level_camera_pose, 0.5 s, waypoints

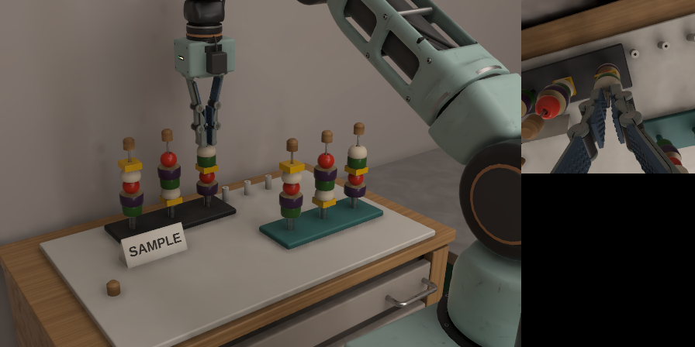R -103 344 1048, -2 100 2, 81 0 59, 9. Base. Camera 517, 0 37 93, 100 0 0
R474586512498600502581500559009 B500500500

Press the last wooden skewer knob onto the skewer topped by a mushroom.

R472573506498600503581500559033
